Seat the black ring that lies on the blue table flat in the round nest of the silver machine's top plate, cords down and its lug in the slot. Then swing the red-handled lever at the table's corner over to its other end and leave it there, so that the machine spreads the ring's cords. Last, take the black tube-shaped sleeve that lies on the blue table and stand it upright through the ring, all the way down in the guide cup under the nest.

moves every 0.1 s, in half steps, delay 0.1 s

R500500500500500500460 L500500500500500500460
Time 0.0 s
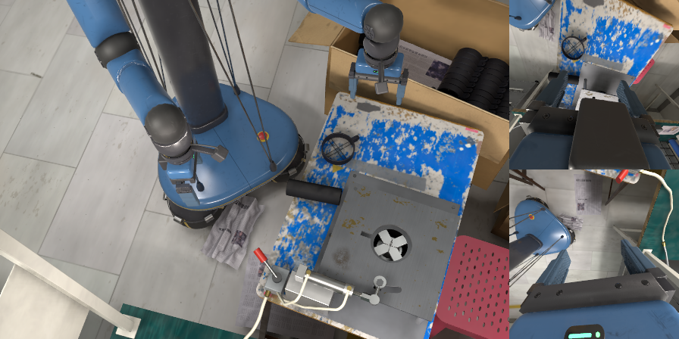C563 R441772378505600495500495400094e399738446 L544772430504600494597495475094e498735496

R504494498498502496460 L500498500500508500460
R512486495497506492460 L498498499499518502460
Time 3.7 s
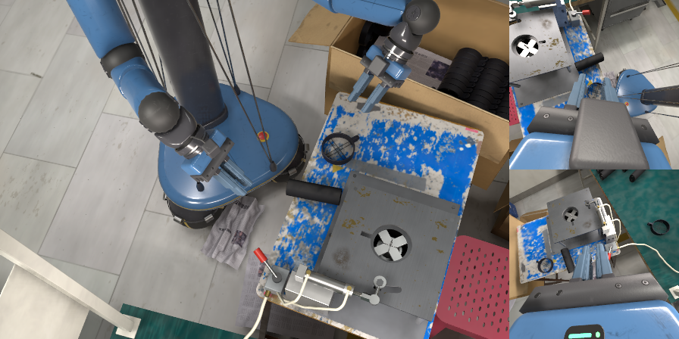C563 R472753363561571464449500414012e399748445 L533772422446571454435500576032e505746501

R500538500e500540500 L500538500e500540500
R500538500e500540500 L500538500e500540500
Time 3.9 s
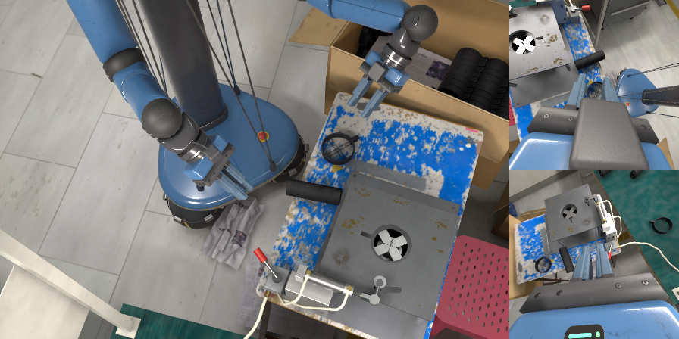C563 R472758363561571464449500414012e400753445 L533776422446571454435500576032e505750501

R500540500e500540500 L499540502e500540500
R500538500e500540500 L500538500e500540500
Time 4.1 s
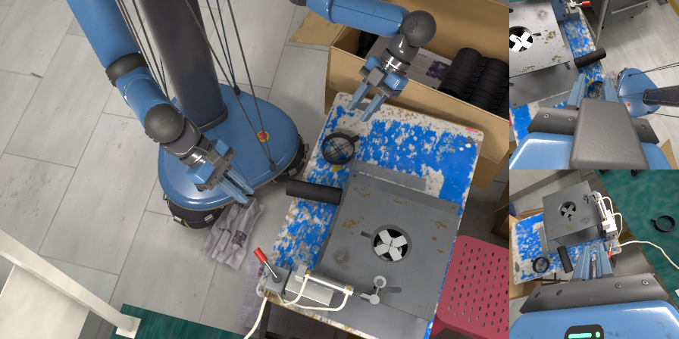C563 R472762363561571464449500414012e400757445 L533781423446571454435500576032e505754501

R499540502e500540500 L500540500e500540500
R499538502e500540500 L500538500e500540500
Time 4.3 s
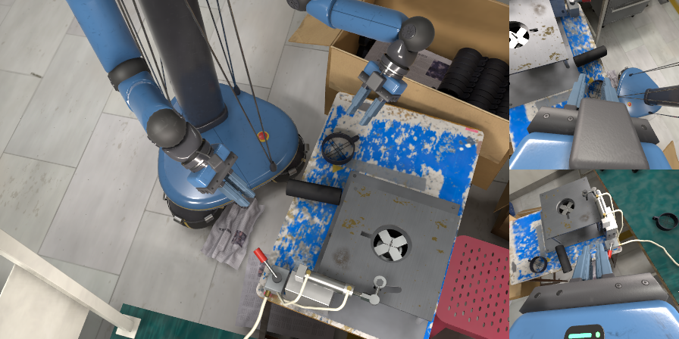C563 R472767363561571464449500414012e399762445 L533785422446571454435500576032e505759501

R500540500e500540500 L499540502e500540500
R500538500e501540498 L500538500e500540500
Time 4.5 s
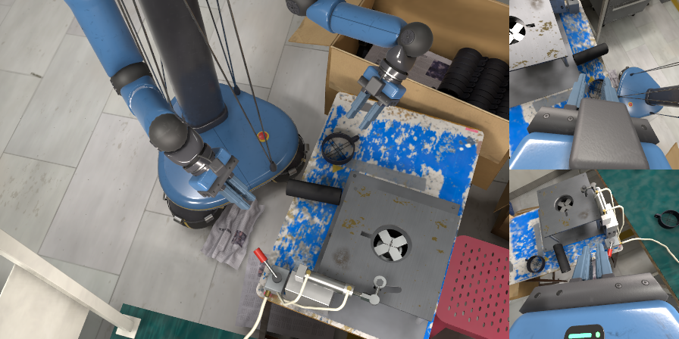C563 R472771363561571464449500414012e399766446 L533790423446571454435500576032e505763501

R500538500e501540498 L500538500e500540500
R500540500e500540500 L500540500e500540500
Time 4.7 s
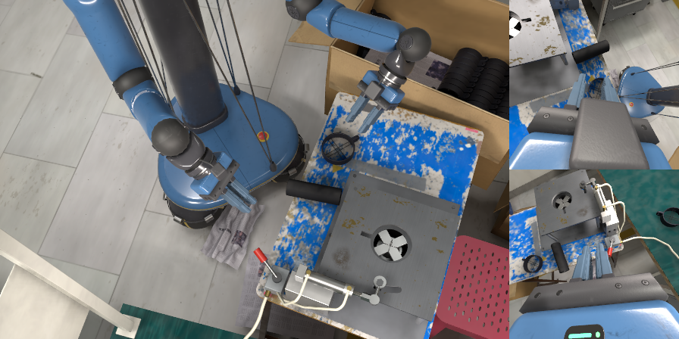C563 R472774363561571464449500414012e399768445 L533793422446571454435500576032e505765501

R500538500e500540500 L500538500e500540500
R499538502e500540500 L500540500e500540500
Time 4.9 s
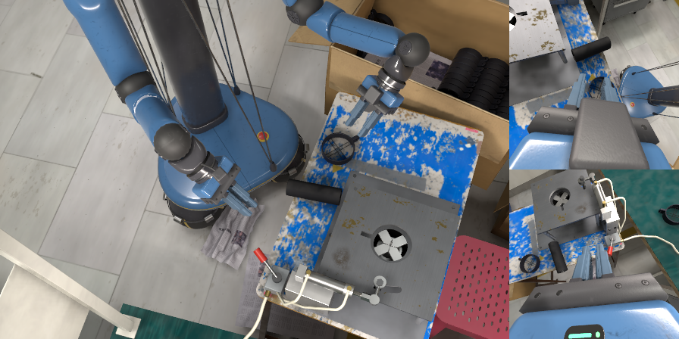C563 R472780363561571464449500414012e399775445 L533799422446571454435500576032e505772501

R500536500e500540500 L500538500e500540500
R500538500e500540500 L499538502e500540500
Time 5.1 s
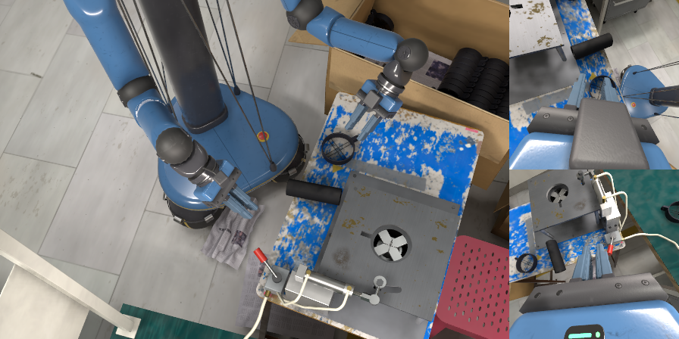C563 R472784363561571464449500414012e399779445 L533803422446571454435500576032e505776501

R500540500e500540500 L499538502e500540500
R500540500e500540500 L500538500e500540500
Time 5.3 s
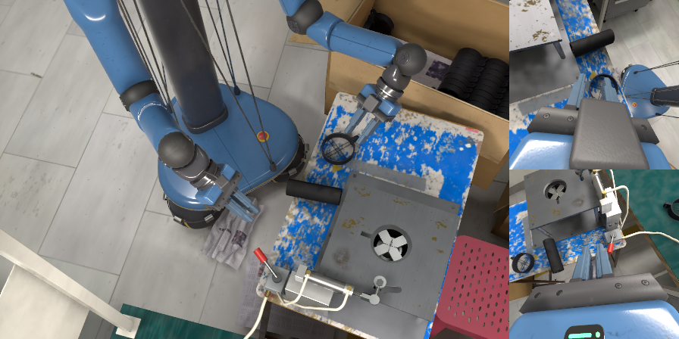C563 R472789363561571464449500414012e400784445 L533807423446571454435500576032e505781501

R500536500e501540498 L500536500e501540498
R499530502e503540497 L500530500e501540498
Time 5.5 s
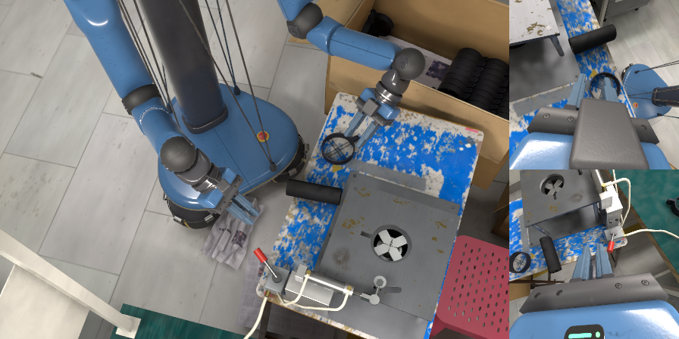C563 R472793363561571464449500414012e400788445 L533812423446571454435500576032e505785501

R499522502e503532497 L500522500e501532498
R500510500e503516497 Le501516498
